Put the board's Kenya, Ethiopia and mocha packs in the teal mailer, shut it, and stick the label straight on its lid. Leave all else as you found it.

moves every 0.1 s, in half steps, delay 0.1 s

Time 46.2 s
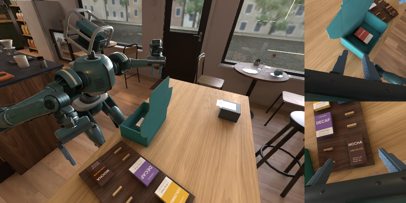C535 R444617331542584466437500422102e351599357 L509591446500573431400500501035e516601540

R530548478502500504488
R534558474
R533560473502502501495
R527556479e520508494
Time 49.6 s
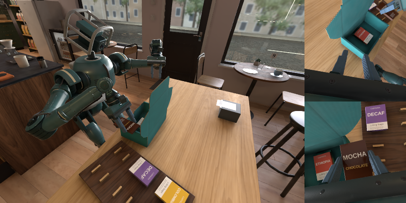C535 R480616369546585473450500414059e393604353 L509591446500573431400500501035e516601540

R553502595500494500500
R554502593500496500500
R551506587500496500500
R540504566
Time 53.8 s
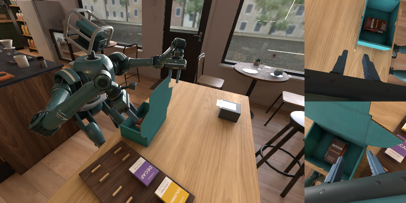C535 R486604372553585505517496401053e397600354 L534592434487586451410511543035e516589516

R480470448496464500496
R480470448496464500500
R482470449496464500495
R482470449496464500500
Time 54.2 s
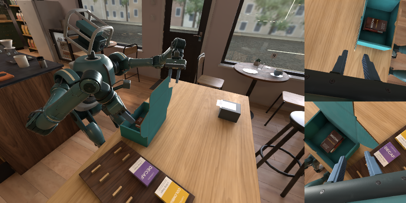C535 R481597359549585519547493412039e395598353 L533592434487586451410511543035e516589516

R482472449496464500497
R490478454496464500500e519464507
R502484462496464500500e529456510
R520490470496464500500e544456520
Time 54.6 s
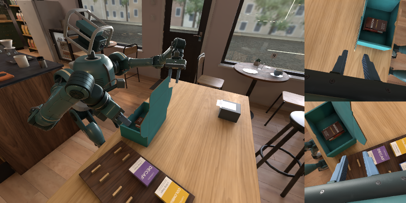C535 R478591349542585530569491428036e399592354 L533592434487586451410511543035e516589516

R537498481496464500500e562454528
R547504488496466500500e573454537
R549508492496470500500
R541508494496478500500
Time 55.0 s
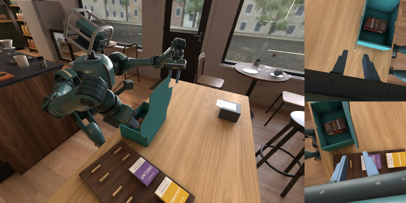C535 R485591345533586539586490449036e412582360 L533592434487586451410511543035e516589516

R527506498496484500500
R512502500
hold
hold
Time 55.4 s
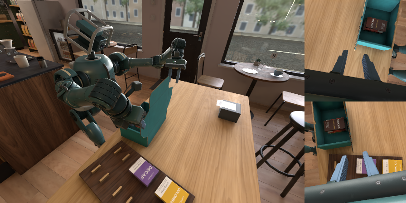C535 R490592345529586541590489458036e423575369 L533592434487586451410511543035e516589516

R502506504501500503500
R505514510502500504500
R508526519503502507500 L500508496
R507536523506502509497 L497516489502502504500
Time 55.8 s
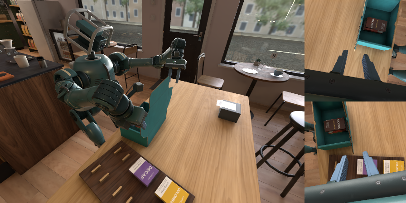C535 R491594346528587542590491458036e424576369 L534592434487586451410511543035e516589516

R510540527505502510500 L494530482505502508500
R510538527505502510497 L492542479505502510497
R508530521505500508497 L491548476505502510500
R504518512504500505497 L491544476504502509497
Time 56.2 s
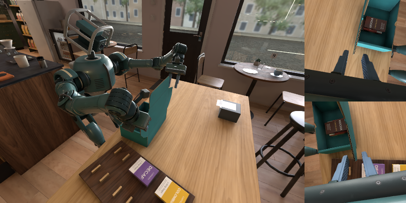C535 R493602352522587545590500456030e423583366 L532599430481587454410504544032e515592513

R501508505501500503497 L494534482503502507500
R501502503500502500497 L496520488502502504497
R497500501500506500497 L497510493501500503500
R495500501500510500497 L498504499499498502497
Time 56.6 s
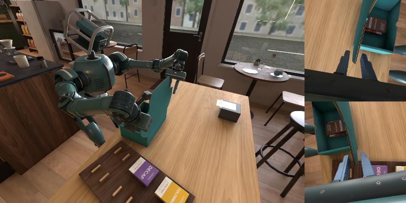C535 R493604353521587545589501455024e423584366 L531605426476587456411499546026e515595509

R491500506501520498497 L499500502500494500500
R488500509501528498497 L496498502501488498497
R485500510499534497497 L489498503499478497500
R485500514499536497497 L484500507498470499497
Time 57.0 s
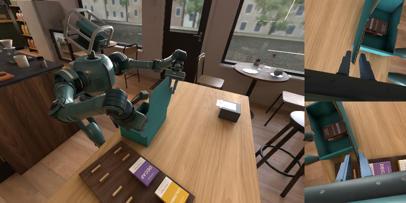C535 R491604354529587540581500441018e415589361 L530605426480587454408499539020e515596510

R484500516500536496497 L482500506498464499500
R485500514500536496497 L481500505498462496497
R486500515500536496497 L479502504498462496500
R488500516500536496497 L479502504497462498497
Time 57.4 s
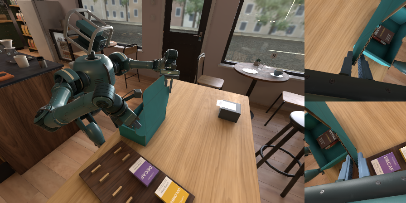C535 R488604357542586529561497421012e403594355 L526606428495586450401502513014e516598517

R487502518501536494497 L480502502497462498500
R489502519501536494500 L479502499496462495497
R490502520501536494497 L476502497496462495500
R492504521501536494500 L479502497495462497497
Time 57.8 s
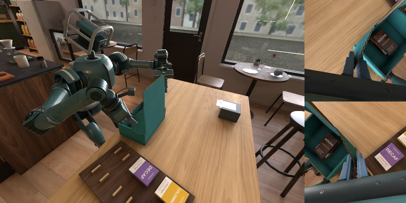C535 R485604361552584516537495407007e393597353 L521606428512585448401505484008e517598521

R492504516501536494497 L479502497495462497500
R491506515501536494500 L480502498493462496500
R492506514501538494500 L483504497493460496500
R493506515502538492500 L484504495492460498500
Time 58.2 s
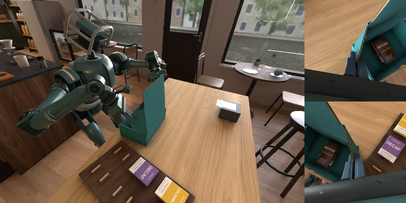C535 R484605365559581501511493401002e388598352 L517607427529582450410507458003e517597519

R493506515502536492500 L483504494490462497500
R495506516502536492507 L481504493490462497500
R497508517505536491500 L482504491490462497500
R499508518505536491500 L483504490490462497500
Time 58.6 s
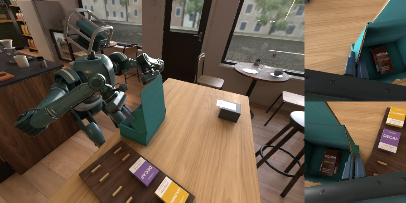C535 R483606369563577485484494402002e386598352 L513608426545578456426506433003e516596514

R499508518505536491500 L484506488489462498500e490470466
R501510517505534491500 L482506487488464497500e489452472
R500512519504532489500 L482508487487466494500e486446473
R499514518502530485500 L481510489486468492500e483448471
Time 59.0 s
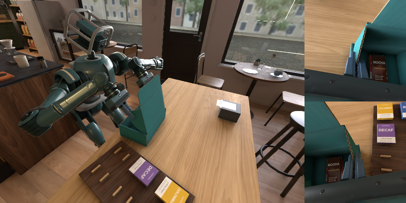C535 R482607373563572469457499410002e390598352 L509609424559573465448502415003e514590507

R494520517498522480500 L482514491485474486500e485462475
R493524515495512478500 L481518496483484482500e486472480
R494518510497504486500 L488514497488494488500e494486491
Le496494495
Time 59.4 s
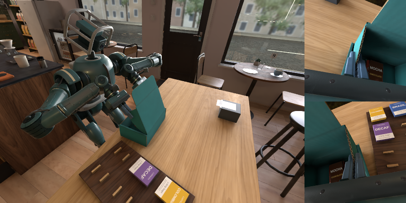C535 R481610376568559457444504417002e390601352 L506612423573561469464496407003e511581501

L497502498
hold
R501508503502498501500 L497504498500502500500
R495518504494496491500 L492514502496504488500e497492498
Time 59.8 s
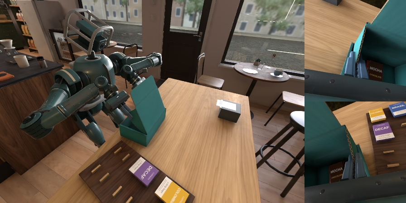C535 R481610376569559457444504417002e390601352 L506612423574560469464495407003e510580501

R491526504487492483500 L487522506491508476500e496480502
R491526504487490483500 L487522506493510477500e494482499
R493520503490492489513 L491518504496510484500e496484500
R496512502495494497500 L493512503
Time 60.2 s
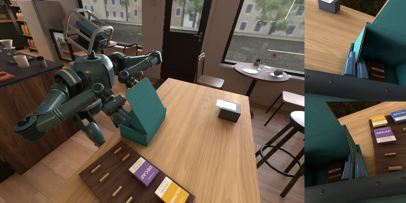C535 R479614376577544455448504415002e382605352 L504616424581545463460496408003e509577501

L496506500500504500500
hold
R500500500
R493500503502500504500
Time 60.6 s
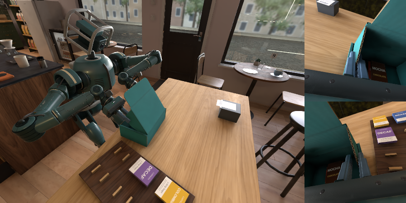C535 R478615376578544456450503414016e380606352 L504616425582543461458497409003e509576500

R483502509503500507500
R468502514505500510500
R455502517510498515500
R452492506509492517500
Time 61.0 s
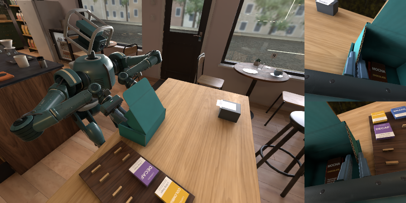C535 R473615379576550458450503414015e379605352 L504616425581543460458496409003e509576501

R454480491506484518500
R459466471505476519500
R465454458504468516504 L500504500502500501497
R473446456503466514500
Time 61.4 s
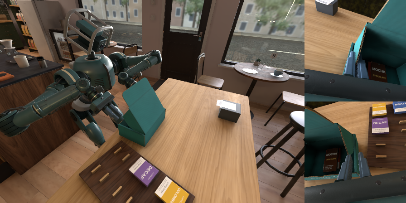C535 R464610375573562471462501407015e365600353 L504616424581543460457496410003e509576501

R482442464502466513509
R497440477499464513500 L502504501502500501507
R508438486497462512510
R516438493498462511500e551484489
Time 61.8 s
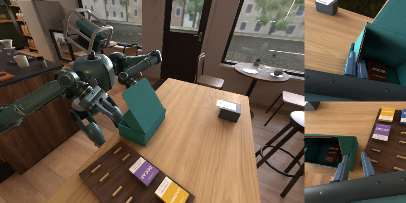C535 R461597369572569491488499401032e358596355 L504616425581543460457496410002e509576501

R519438495498464511511
R520436498498464511500
R522438499498464511510
R524442503497464510500
